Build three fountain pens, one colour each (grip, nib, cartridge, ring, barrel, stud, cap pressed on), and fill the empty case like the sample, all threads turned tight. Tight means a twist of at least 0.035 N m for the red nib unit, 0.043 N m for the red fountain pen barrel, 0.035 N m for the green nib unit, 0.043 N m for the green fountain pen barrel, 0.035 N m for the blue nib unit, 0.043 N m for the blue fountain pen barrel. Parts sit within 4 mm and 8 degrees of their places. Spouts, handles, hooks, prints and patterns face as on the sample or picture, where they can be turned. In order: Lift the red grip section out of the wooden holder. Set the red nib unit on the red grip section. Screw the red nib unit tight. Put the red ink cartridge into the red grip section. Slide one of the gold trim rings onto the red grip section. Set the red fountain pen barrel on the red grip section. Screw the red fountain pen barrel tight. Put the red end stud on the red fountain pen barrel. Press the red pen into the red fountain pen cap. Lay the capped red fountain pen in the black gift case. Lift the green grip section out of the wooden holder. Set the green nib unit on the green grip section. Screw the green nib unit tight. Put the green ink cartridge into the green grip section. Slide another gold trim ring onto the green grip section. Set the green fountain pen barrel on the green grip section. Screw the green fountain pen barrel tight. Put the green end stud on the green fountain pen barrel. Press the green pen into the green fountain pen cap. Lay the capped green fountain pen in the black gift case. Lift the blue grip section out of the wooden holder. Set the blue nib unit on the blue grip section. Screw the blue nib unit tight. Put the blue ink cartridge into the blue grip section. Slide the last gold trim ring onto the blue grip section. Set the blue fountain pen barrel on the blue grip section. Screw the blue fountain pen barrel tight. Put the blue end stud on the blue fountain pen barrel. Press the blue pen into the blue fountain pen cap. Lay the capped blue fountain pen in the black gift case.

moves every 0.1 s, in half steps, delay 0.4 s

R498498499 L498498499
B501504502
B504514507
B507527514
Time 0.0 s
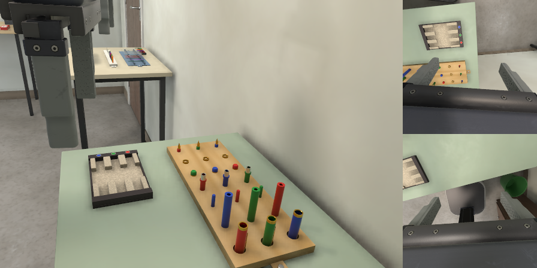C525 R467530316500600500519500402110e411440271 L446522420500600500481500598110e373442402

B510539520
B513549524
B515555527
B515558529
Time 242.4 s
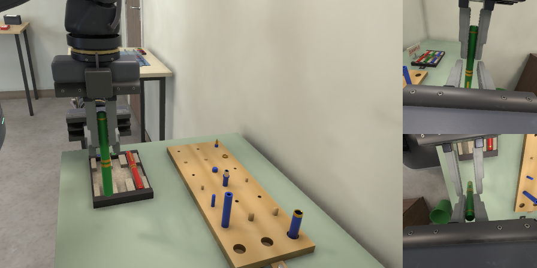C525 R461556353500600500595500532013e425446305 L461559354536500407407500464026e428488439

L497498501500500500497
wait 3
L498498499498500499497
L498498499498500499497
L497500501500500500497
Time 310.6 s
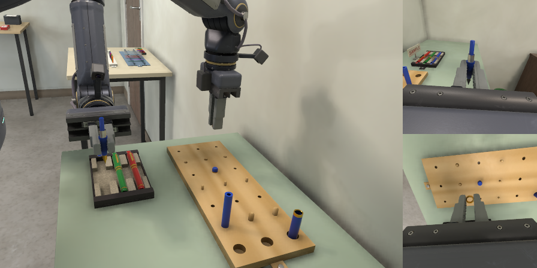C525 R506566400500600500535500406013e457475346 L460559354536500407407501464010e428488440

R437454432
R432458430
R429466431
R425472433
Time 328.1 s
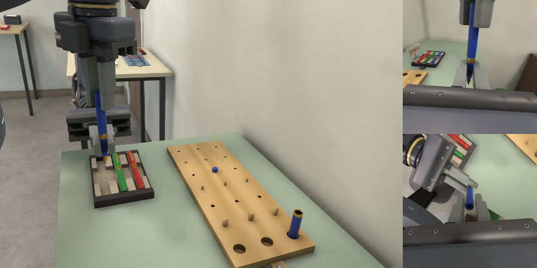C525 R460543357500600500592500460019e416442307 L461559354536500407407501464010e428488440

R497498501500382500500
R497498501500382500500
R496498500501384498500
R497498501501384498500
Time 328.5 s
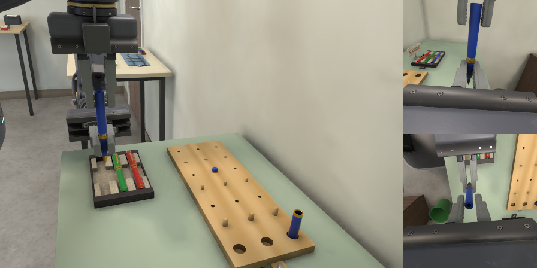C525 R459542357500600500589500546019e417442306 L461559354536500407407501464010e428488440

R498498499500380500500
R498498499500382500500e515510487
R497498501500390500500
R497498501500434500500
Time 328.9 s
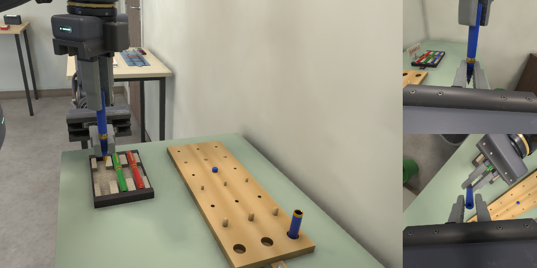C525 R459542357500600500519499598019e418443304 L461559354536500407407501464010e428488440

R497498501501474498500
hold
hold
R497500501500502500495
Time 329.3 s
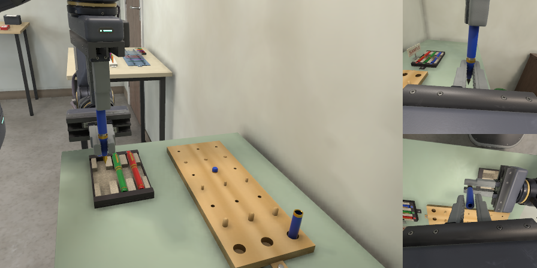C525 R459542357500600500441500581019e420445302 L461559354536500407407501464010e428488440

hold
hold
hold
R497498501500500500495
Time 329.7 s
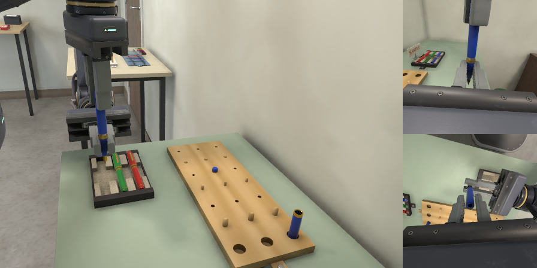C525 R459542357500600501438500578019e419445301 L461559354536500407407501464010e428488440

hold
R499498502500508500500
R498498499500548500500
R498498499500594500500
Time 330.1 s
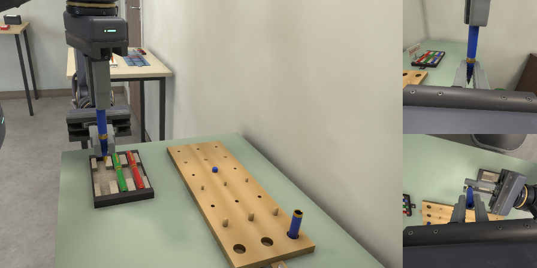C525 R459542357500600500438500578014e420445301 L461559354536500407407501464010e428488440

R497498501498614499500
R497498501498618499500
R497498501500618500500
R498498499500616500500
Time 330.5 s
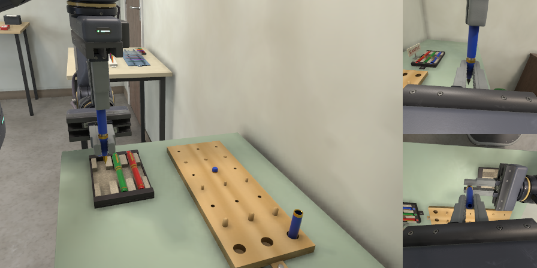C525 R459542357500600501460499591013e419445302 L461559354536500407407500464010e428488440

R497498501500618500500
R497498501500620500500
R497498501500618500500
R497498501500616500500
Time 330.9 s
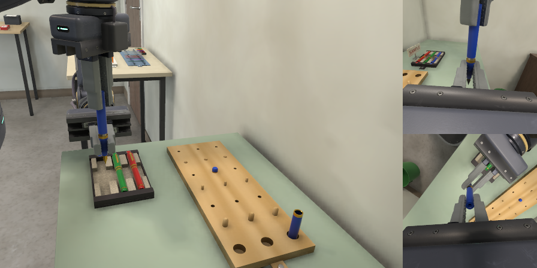C525 R459542357500600500545500589013e418443304 L461559354536500407407500464010e428488440

R497498501500618500500
R497498501502616501500
R497498501502618501500
R497498501500616500500
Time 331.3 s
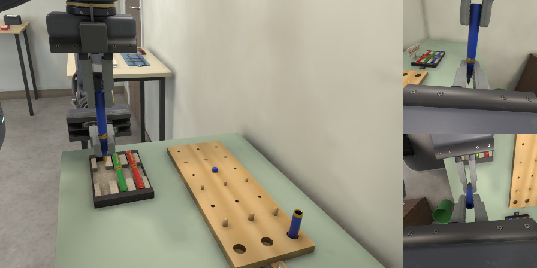C525 R459542357501600500598499520013e417442306 L461559354536500407407500464010e428488440

R497498501500620500500
R497498501502618501500
R498498499502616501500
R497498501500616500500
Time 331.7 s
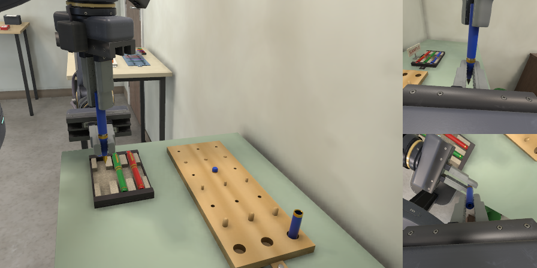C525 R459542357500600500577500437013e415441307 L461559354536500407407500464010e428488440

R499498502500618500500
R499498502500616500500
R498498499500618500500
R497498501500616500500
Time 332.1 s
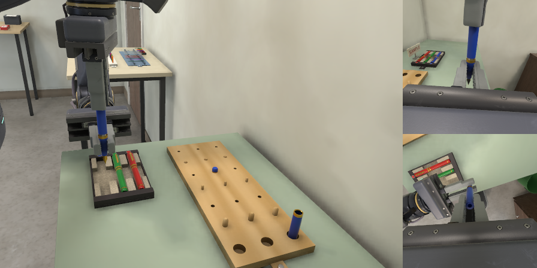C525 R459542357500600500499500400013e415441309 L461559354536500407407500464010e428488440

R497498501500616500500
R497498501500618500500
R497498501500618500500
R497498501500610500500
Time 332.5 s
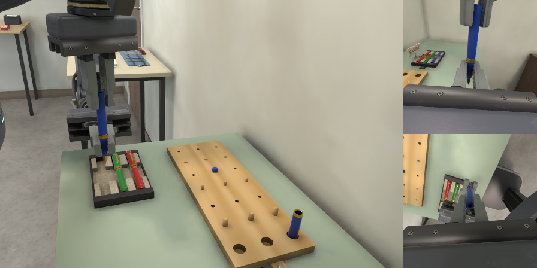C525 R459542357500600500422500438013e414440311 L461559354536500407407500464010e428488440

R497498501500568500500
R498498499500522500500
hold
hold
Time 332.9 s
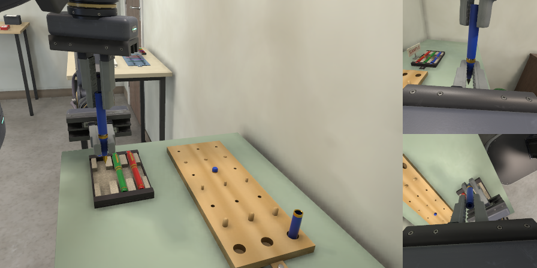C525 R459542357500600500402500522013e413439312 L461559354536500407407500464010e428488440

R497498501500500500510
R497498501500500500506
hold
hold
hold
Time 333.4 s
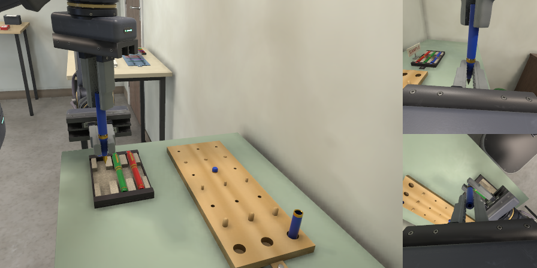C525 R459543357500600500408500540013e413439313 L461559354536500407407500464010e428488440

hold
R497500501500492500500
R497500501500450500500
R497498501500406500500
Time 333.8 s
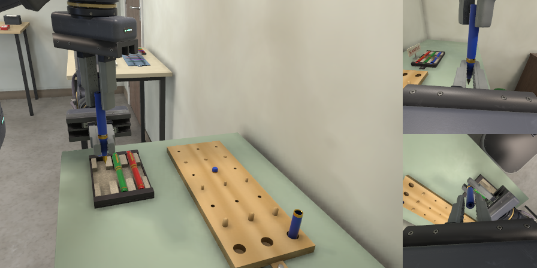C525 R459542357500600500408500540019e413439313 L461559354536500407407501464010e428488440

R498498499500388500500
R498498499501384498500
R498498499501382498500
R497498501500382500500
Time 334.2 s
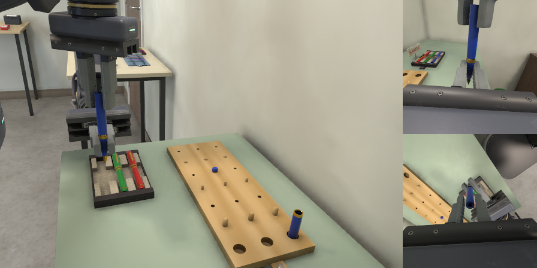C525 R459543357500600500401500515019e413439313 L461559354536500407407501464010e428488440

R497500501500382500500e511506490
R497500501500384500500
R498498499500380500500
R497498501500382500500
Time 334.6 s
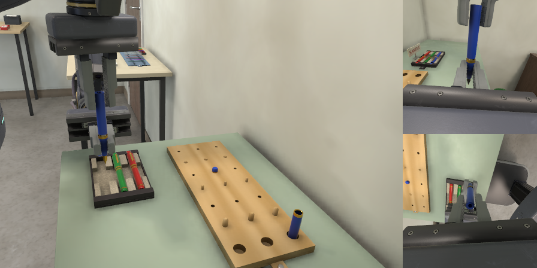C525 R459542357500600500426500433019e413440311 L461559354536500407407501464010e428488440

R497498501500382500500
R497500501500382500500
R498500499500380500500
R498498499500380500500
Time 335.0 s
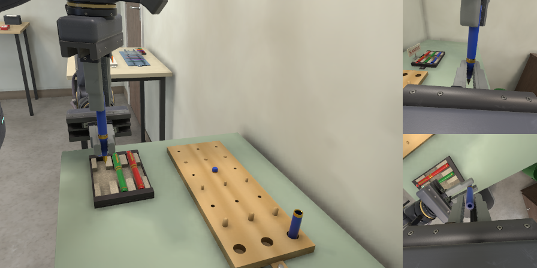C525 R459542357500600500505500400019e415441309 L461559354536500407407501464010e428488440

R497498501501382498500
R497498501501384498500
R497498501498382499500
R497498501498380499500
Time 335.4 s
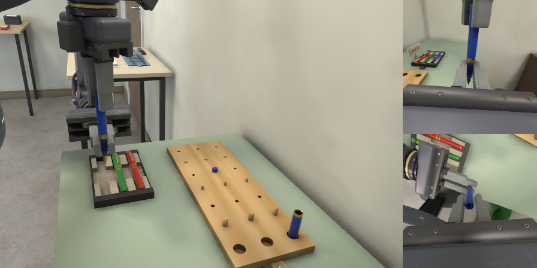C525 R459543357499600500581501442019e416441308 L461559354536500407407501464010e428488440

R497500501500380500500
R498500499500382500500
R498498499500386500500
R497498501500384500500
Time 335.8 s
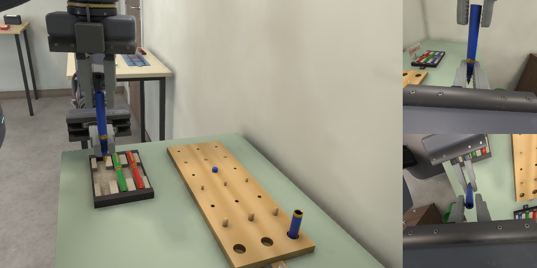C525 R459542357500600500597500526019e417442306 L461559354536500407407501464010e428488440

R497498501500382500500
R497498501500380500500
R497498501500382500500
R497500501500392500500e511510485
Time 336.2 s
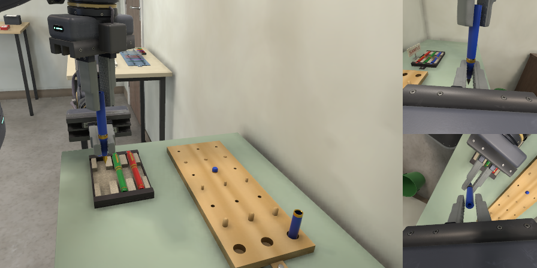C525 R460542357500600500541500591019e418443305 L461559354536500407407501464010e428488440

R497500501502434501500
R498498499502478501500
R497498501501496498500
hold
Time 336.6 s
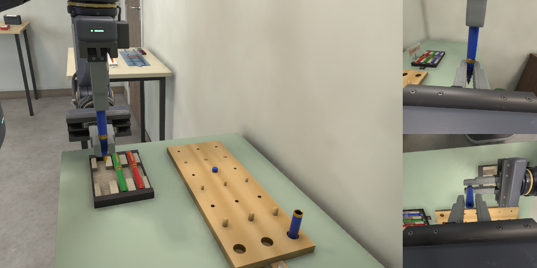C525 R459542357500600499454500589019e419444303 L461559354536500407407501464010e428488440

hold
R498498499500502500495
hold
R497498501500500500500
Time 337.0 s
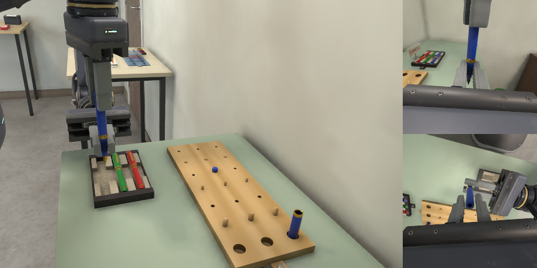C525 R459543357500600500437500578019e420445301 L461559354536500407407501464010e428488440

hold
hold
R498500499500500500495
hold
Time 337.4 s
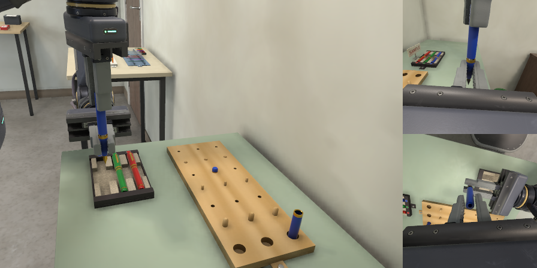C525 R459542357500600500438500578019e420445301 L461559354536500407407501464010e428488440

hold
R497498501500508500500
R497498501500550500496
R497500501498594499500
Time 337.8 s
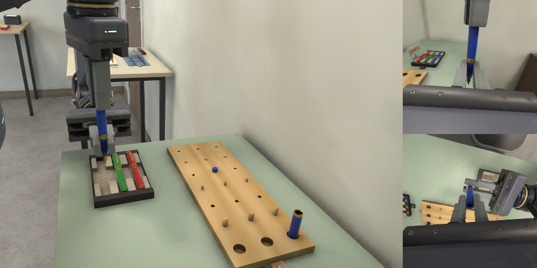C525 R459543357500600501438500578013e420445301 L461559354536500407407501464010e428488440

R497500501498614499500
R497498501500616500500
R497498501500616500500
R497500501500620500500
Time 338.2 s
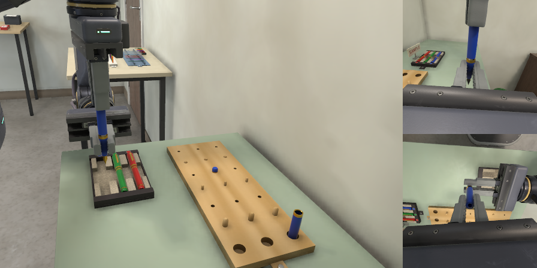C525 R459542357500600500460500592013e419445302 L461559354536500407407500464010e428488440

R497500501500620500500
R497500501500618500500
R497498501500618500500
R497498501500618500500
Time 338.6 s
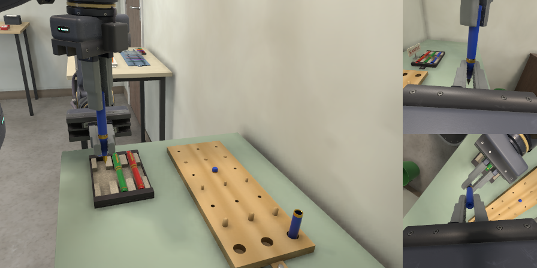C525 R459542357500600500545500589013e418443304 L461559354536500407407500464010e428488440

R497500501502618501500
R497500501502620501500
R497500501500618500500
R497498501500616500500
